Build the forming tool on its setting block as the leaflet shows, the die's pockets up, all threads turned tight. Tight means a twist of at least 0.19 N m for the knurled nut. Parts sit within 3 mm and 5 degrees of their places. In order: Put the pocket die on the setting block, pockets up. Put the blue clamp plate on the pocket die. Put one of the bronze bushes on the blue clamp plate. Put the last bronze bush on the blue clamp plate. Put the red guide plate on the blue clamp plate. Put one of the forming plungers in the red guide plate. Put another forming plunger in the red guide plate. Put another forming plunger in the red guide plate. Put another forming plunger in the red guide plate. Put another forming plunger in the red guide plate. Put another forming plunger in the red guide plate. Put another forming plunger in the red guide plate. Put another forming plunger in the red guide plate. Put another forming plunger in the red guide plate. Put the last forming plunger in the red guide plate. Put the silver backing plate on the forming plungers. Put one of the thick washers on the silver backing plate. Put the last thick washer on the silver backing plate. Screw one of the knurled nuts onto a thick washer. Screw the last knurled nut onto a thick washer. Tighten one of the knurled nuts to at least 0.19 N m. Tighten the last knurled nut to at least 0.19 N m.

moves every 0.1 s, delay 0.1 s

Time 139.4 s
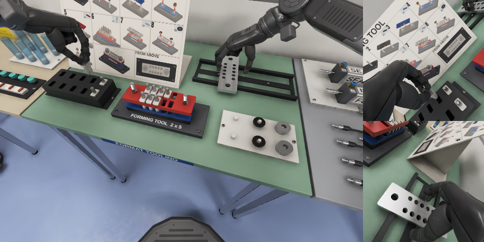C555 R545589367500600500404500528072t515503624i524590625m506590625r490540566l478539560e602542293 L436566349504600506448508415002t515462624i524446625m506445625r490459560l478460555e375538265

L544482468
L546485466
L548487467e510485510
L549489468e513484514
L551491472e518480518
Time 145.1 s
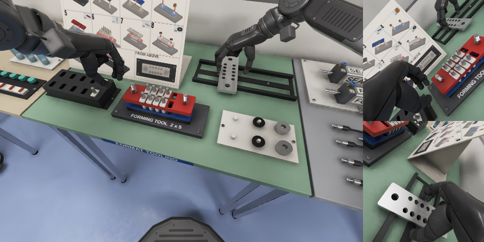C555 R545589367500600500404500528072t515503624i524590625m506590625r490540566l478539560e602542293 L453571333504600505448507415018t515469624i524437625m506436626r490459565l479460558e375538264

L455516513501500501500r500501501l500501501
L467519510e491509484
L478523506
L489522503
L496519501
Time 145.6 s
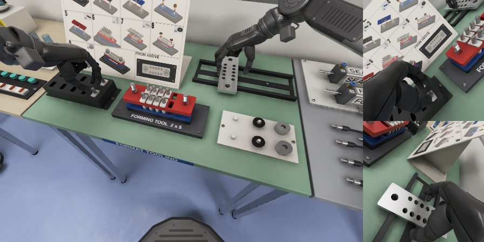C555 R545589367500600500404500528072t515503624i524590625m506590625r490540566l478539560e602542293 L438582338504600506448507415018t515469624i524437625m506436626r490460566l478461559e371543257

L500511500
hold
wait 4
L501498499
L502498499
hold
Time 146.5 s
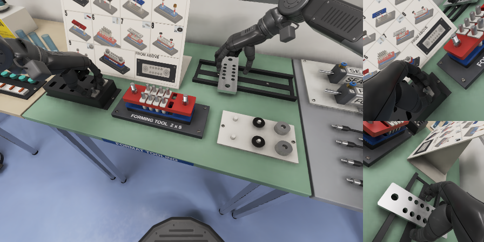C555 R545589367500600500404500528072t515503624i524590625m506590625r490540566l478539560e602542293 L438585338504600506448507415018t515469624i524437625m506436626r490460566l478461559e371544257

hold
hold
L500499499t500498500i500502500m500503499
Lt500496500i500504500m500505499
Lm500505500
Lt500496500i500504500m500504500
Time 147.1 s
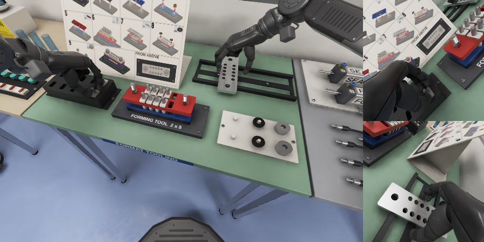C555 R545589367500600500404500528072t515503624i524590625m506590625r490540566l478539560e602542293 L438585338504600506448507415011t515466624i524440625m506440625r490460566l478461559e371544257

Lt500496500i500504500m500504500
Li500504500m500505500
Lt500496500i500504500
Lt499500500i500504500m500505500
Li499502500m500501500
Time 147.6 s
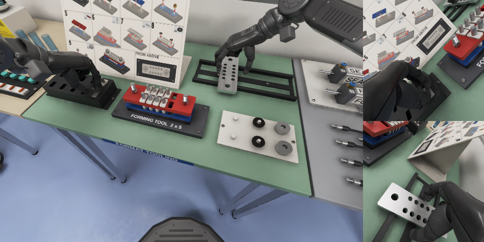C555 R545589367500600500404500528072t515503624i524590625m506590625r490540566l478539560e602542293 L438585338504600506448507415003t515463625i524445625m506446626r490460566l478461559e371544257

Lt500496498i499501499m500501499r500500499l500500499
Lt501494498r500500497l501500498
L501496499i500501499m500502499l501500497
L501493499i499503499r500500497
L501485499r500499498l500499498
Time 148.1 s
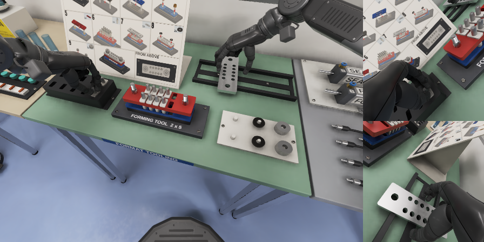C555 R545589367500600500404500528072t515503624i524590625m506590625r490540566l478539560e602542293 L438584338504600506448507415002t515462624i524444625m506446625r490460563l479461557e371544257

L500479499
L501473499
L501470499
L506466499
L514463500e508483513
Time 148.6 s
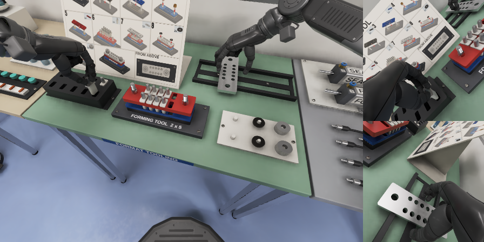C555 R545589367500600500404500528072t515503624i524590625m506590625r490540566l478539560e602542293 L439572338504600506448507415001t515462624i524444625m506447625r491459562l479460556e372541258

L532467501e514481523
L547472501e521479531
L558479500e526479536
L561482498e529478535
L562488492e531477532
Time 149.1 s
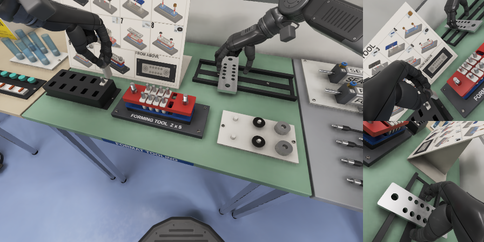C555 R545589367500600500404500528072t515503624i524590625m506590625r490540566l478539560e602542293 L459560339503600506448507415001t515462624i524444625m506447625r491459562l479460556e381531272

L561494487
L558500484
L555503483
L548505485
L542505487e530489519
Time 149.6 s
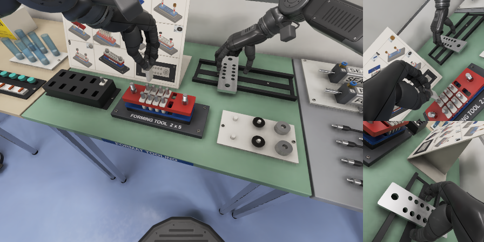C555 R545589367500600500404500528072t515503624i524590625m506590625r490540566l478539560e602542293 L486559332503600506448507415001t515462624i524444625m506447625r491459562l479460556e397523285

L533504489500500499500e523492514
L525503491e519493510
L514500494
L505500497
L500498499
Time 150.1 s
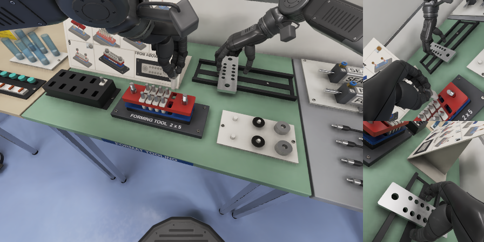C555 R545589367500600500404500528072t515503624i524590625m506590625r490540566l478539560e602542293 L497561329504600506448507415001t515462624i524444625m506447625r491459562l479460556e404520289

hold
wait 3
L498499499
hold
hold
hold
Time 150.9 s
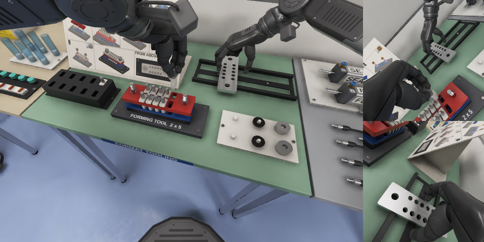C555 R545589367500600500404500528072t515503624i524590625m506590625r490540566l478539560e602542293 L497561329504600506448507415001t515462624i524444625m506447625r491459562l479460556e404520289

L499504498501498500500
L498509496502495500500
L498516496502494500500
L499518497502494499500r499499499l500500499
L500517498
L500513499t500497499
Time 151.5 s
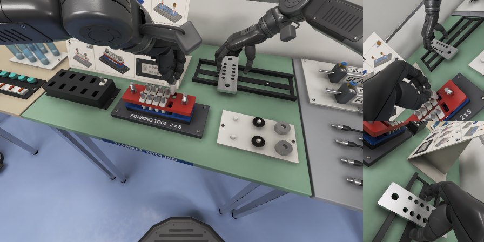C555 R545589367500600500404500528072t515503624i524590625m506590625r490540566l478539560e602542293 L496567328504600509455510411001t515462624i524444625m506447625r490459561l479460555e404522290

L500513499
L500514499
L499516499
L499514499
L499511499e502504502
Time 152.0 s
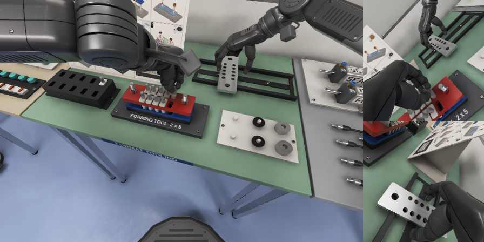C555 R545589367500600500404500528072t515503624i524590625m506590625r490540566l478539560e602542293 L496574328504600509455510411002t515462624i524445625m506447625r490458561l478460555e404526291

L500507498
L500503499
hold
L499500499500499500500
hold
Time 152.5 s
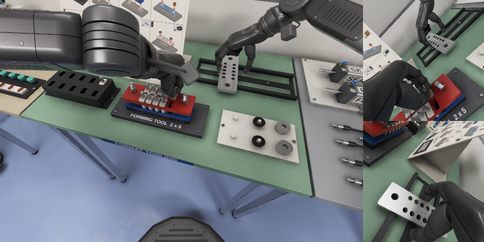C555 R545589366500600500404500528072t515503624i524590625m506590625r490540566l478539560e602542293 L496577328504599509455510411002t515462624i524445625m506447625r490458561l478460555e404526291

hold
L500499499
Lt500498500i500501500m500501500
L500498499t501500500i500500501m500500501
Lt500501500i500499500m500499500
Lt500502500i500498500m500498500
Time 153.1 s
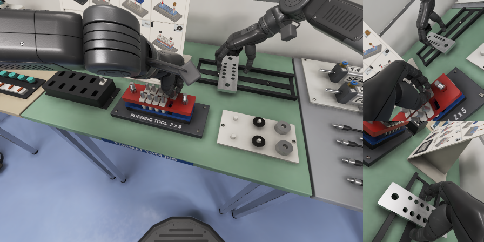C555 R545589366500600500404500528072t515503624i524590625m506590625r490540566l478539560e602542293 L496577328504600509456510411003t515463624i524444626m506447626r490458561l478460555e404526291

L499493499t500502500i500498499m500497499
L498483499t500503500i500497500m500496500
L488475502500501500500t500505500i500495500m500492500r500500502l500500502
L473475507r500501503l501501503
L456482512499502500500i500497500r500502503e465503475
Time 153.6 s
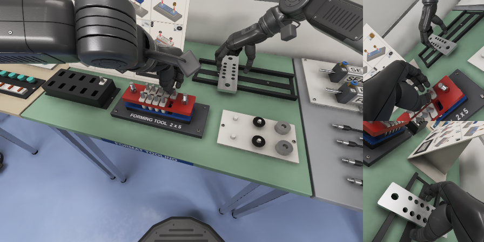C555 R545589366500600500404500528072t515503624i524590625m506590625r490540566l478539560e602542293 L494571328504600509455510411013t515467624i524439625m506440625r490459562l478460556e400524288

L445491515499502500500r500501503l501501502
L440498517499503500500t500501500l500500502
L438503518r500500502
L439505520500503501500
L442509522500503501500e475516474
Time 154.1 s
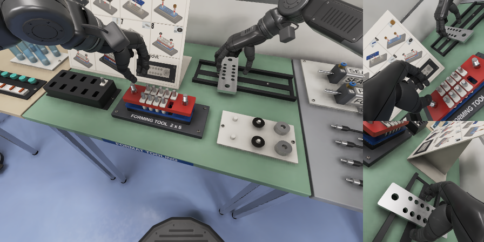C555 R545589367500600500404500528072t515503624i524590625m506590625r490540566l478539560e602542293 L468569337505600507452509413017t515469624i524437625m506437625r490460566l479461559e383532274

L446513523499503501500
L451515523
L458519520499502500500
L469523516
L481524509
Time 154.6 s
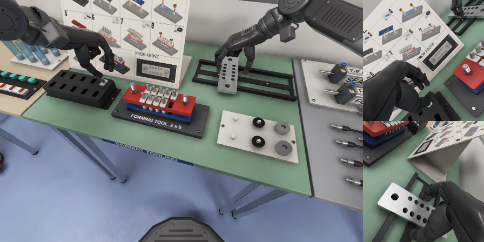C555 R545589367500600500404500528072t515503624i524590625m506590625r490540566l478539560e602542293 L445577347505600506448507415018t515469624i524437625m506437625r490460566l479461559e376539267

L492522504
L498516500
hold
hold
hold
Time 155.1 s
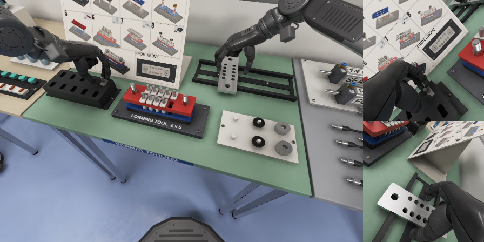C555 R545589367500600500404500528072t515503624i524590625m506590625r490540566l478539560e602542293 L441585349504600506448507415018t515469624i524437625m506437625r490460566l479461559e375542266

hold
hold
hold
L502498499
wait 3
Lt500498500i500503500m500503500
Lt500496500i500505500m500505500
Li500505500
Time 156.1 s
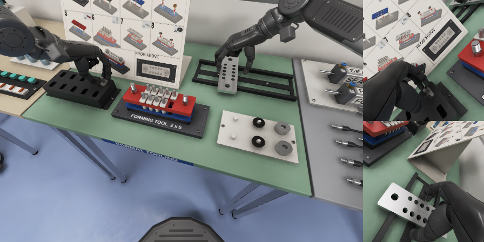C555 R545589367500600500404500528072t515503624i524590625m506590625r490540566l478539560e602542293 L441585349504600506448507415015t515469624i524438626m506438625r490460566l479461559e376542266

Lt500496500i500506500m500505500
Lt500497500i500506500m500505500
Lt500497500i500506500m500505500
Lt500497501i500505500m500505500
Lt500499500i499502499m500501499
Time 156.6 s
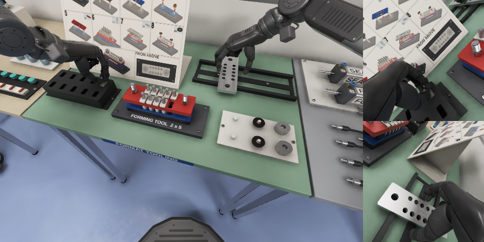C555 R545589367500600500404500528072t515503624i524590625m506590625r490540566l478539560e602542293 L441585349504600506448507415003t515464624i524447626m506445626r490460566l479461559e376542266

Lt500496499i499502499m500501499r500500498l500500499
L500497499r500500497l501500497
L500493499t501493498i500504499m500504499
L500486499r500500497
L501479499i499504499r500499498l500499498
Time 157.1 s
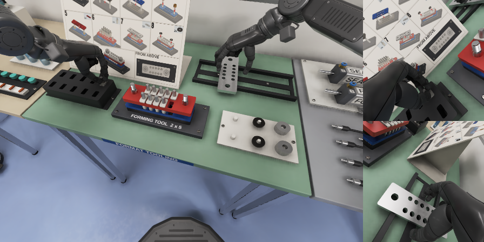C555 R545589367500600500404500528072t515503624i524590625m506590625r490540566l478539560e602542293 L441583349504600506448507415001t515463624i524448626m506446626r490460563l479461557e376542266

L501473499r500499498e502489501
L501469499
L505465495
L511464489
L524467477
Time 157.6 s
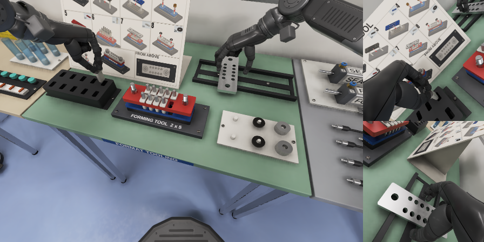C555 R545589367500600500404500528072t515503624i524590625m506590625r490540566l478539560e602542293 L442570348505600506448507415001t515463624i524448626m506447626r490459561l479460555e377536267

L536473467
L545479461e507482504
L548483462e511479508
L553489466
L556494473
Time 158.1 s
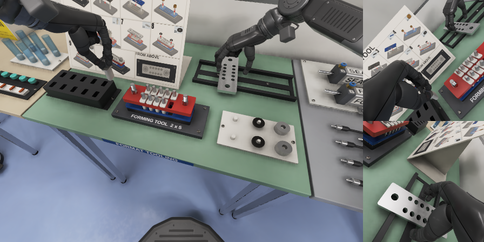C555 R545589367500600500404500528072t515503624i524590625m506590625r490540566l478539560e602543294 L460559334504600506448507415001t515463624i524448626m506447626r490459561l479460555e381528270

L558500479
L556503482e535481529
L551505483e533482525
L543504486
L535503488
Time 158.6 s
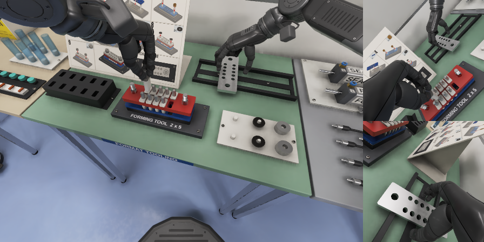C555 R545589367500600500404500528072t515503624i524590625m506590625r490540566l478539560e602542293 L486560324504600506448507415001t515463624i524448626m506447626r490459561l479460555e395519282

L526503491
L515502494
hold
L500499499
hold
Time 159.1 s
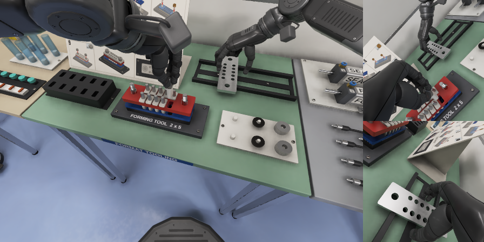C555 R545589367500600500404500528072t515503624i524590625m506590625r490540566l478539560e602542293 L495561321504600506448507415001t515463624i524448626m506447626r490459561l479460555e401518286

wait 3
L499499499
hold
hold
L499499499
hold
hold
L499504498
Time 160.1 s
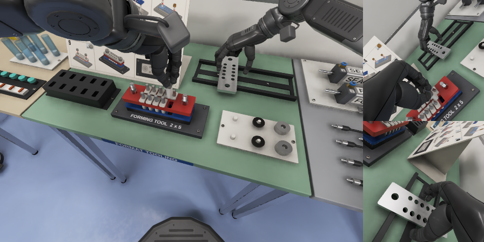C555 R545589367500600500404500528072t515503624i524590625m506590625r490540566l478539560e602542293 L495561321504600506448507415001t515463624i524448626m506447626r490459561l479460555e401518286

L499509497501501500500
L499515497
L500517498501501500500
L500516499
L499514499
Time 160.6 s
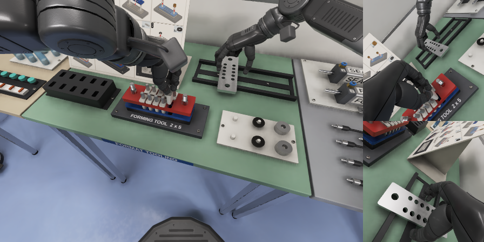C555 R545589367500600500404500528072t515503624i524590625m506590625r490540566l478539560e602542293 L495568321504600507447508416001t515463624i524448626m506447626r490459561l479460555e400521287

L499512499
L499514499e500505502
L500515499e502505503
L500515499
L500511499
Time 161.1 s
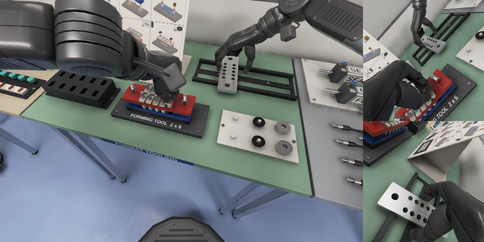C555 R545589367500600500404500528072t515503624i524590625m506590625r490540566l478539560e602542293 L494575321504600507447508416001t515463624i524448626m506447626r490459561l479460555e400524288

L500508499
hold
hold
Lt500494499i500502500
hold
hold
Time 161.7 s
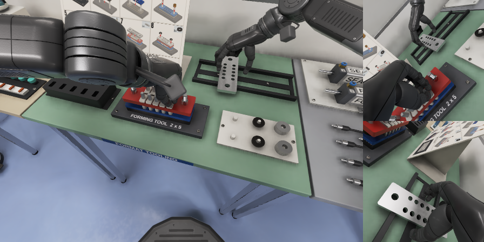C555 R545589367500600500404500528072t515503624i524590625m506590625r490540566l478539560e602542293 L495577321504600507447508416001t515463625i524448626m506447626r490459561l479460555e400525289

R496504502500497500500t500502500i500499500m500499500
R492509505500495500500t500510500i499495500m500495499r500500499l501501499
R492511505500495500500t500503500i500499500m500499500r500500501l501500500
R496508502t500511500i500494500m500494500r500500498l500500499
Rt500497500i500501500m500501501r500500501l500500501
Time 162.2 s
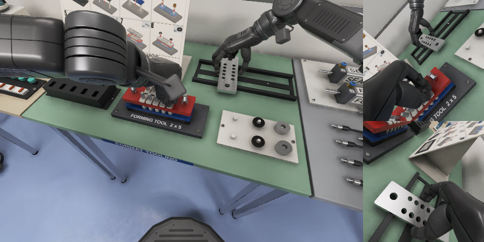C555 R543592369500600500403500523064t515508624i523587625m506587625r490540566l479539559e598545296 L495577321504600507447508416000t515463625i525448626m506447626r490459561l479460555e401525288

R500501498t500496500m500501500
Rr500500501
Rt500497500
hold
Rt500501500
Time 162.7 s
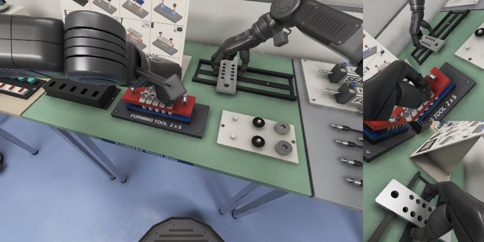C555 R543593368500600500403500523067t515506625i523588625m507588625r490540566l479539560e598545296 L495577321504600507447508416000t515463625i525448626m506447626r490459561l479460555e400525288

Rt500501500
hold
R500498499
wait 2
Rt500504500i500495500m500495500 Lt500497499i499501500m500501500
Lt500501500i500501500m500501500
Rt500504500m500495500 Li500499500m500499500
Rt500504500i501500500m500499500 Lt500502500i501496501m500498500
Rt500504500i500501500m500501500 Lt500502500i500495501m500497500
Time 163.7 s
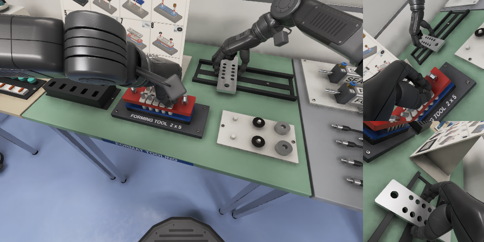C555 R543593368500600500403500523059t515510625i524584625m506583625r490540566l479539560e598545296 L495577321504600507447508416003t515465625i525447626m506446626r490459561l479460555e400525288

Rt500500499i500499500m500499500 Lt500502500i500495501m500496500
Rt501510499i499494500m500494499r500500498l500500498 Lt500507499i499494498m500490500r500500502l500500502
Rt501521497i499488499m500488498r500500497 Lt500505500i499493499m500488500
Rt502529495i499485498m499485497l501500497 Lt500503499i499493499m500487500r500501503
Rr500500497l501501497 Li500496500m500487502r500500502l500500502
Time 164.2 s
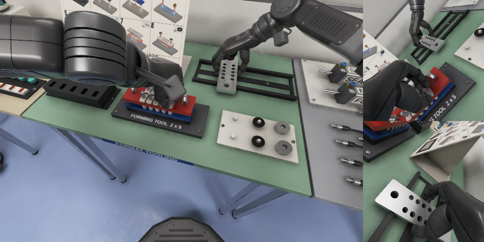C555 R543593369500600500403500523055t515512624i523582625m506582625r490540564l479539558e598545296 L495577321504600507447508416016t515471625i524438626m506441623r490460563l478460557e400525289

Rt502530494i499484498m499484497r500500497 Lt500499500m501488503r500500502
Rl501500498 Lm501488503r500500502
R500498499i499485498r500500497l500500498 L499496501m501489503l500501501
R500496499l500500498 L498487501m501491503
R500489499 L490477503m500493504l501501501
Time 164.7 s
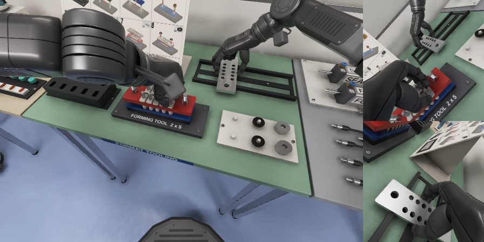C555 R542593368500600500403500523054t515512624i523581625m506581625r490540560l479540554e598545296 L494575321504600507447508416021t515470625i524437626m507431625r490460566l478461559e400524288

R500479499r500501497l500501498 L477471508
R498468498500503500500 L461472512m499506500
R496462497500510499500e503478495 L449480515m500508498e465506471
R493461494500516499500m500485496r500501499l500501499e507475492 L443486518m500507498
R490463492500520500500e509473489 L440489519
